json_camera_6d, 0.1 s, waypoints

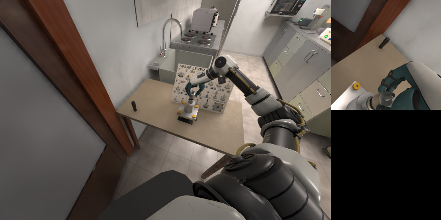R 166 -96 663, -6 65 75, -98 -19 9, 19, tips 14 30 124, 25 62 125, 7 66 124, -10 43 56, -22 42 51. Base. Head -29 46. Camera 657, 2 -66 -75
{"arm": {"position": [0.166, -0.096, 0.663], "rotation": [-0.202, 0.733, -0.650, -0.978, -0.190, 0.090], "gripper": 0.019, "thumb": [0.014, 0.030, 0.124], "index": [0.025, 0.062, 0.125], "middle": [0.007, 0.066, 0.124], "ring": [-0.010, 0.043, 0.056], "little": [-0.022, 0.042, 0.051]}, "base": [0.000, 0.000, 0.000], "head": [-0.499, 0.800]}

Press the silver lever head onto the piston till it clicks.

{"arm": {"position": [0.167, -0.099, 0.661], "rotation": [-0.199, 0.728, -0.656, -0.978, -0.187, 0.090], "gripper": 0.005, "thumb": [0.020, 0.069, 0.104], "index": [0.021, 0.042, 0.117], "middle": [0.005, 0.045, 0.115], "ring": [-0.010, 0.043, 0.056], "little": [-0.022, 0.042, 0.051]}, "base": [-0.001, 0.000, 0.000], "head": [-0.488, 0.802]}
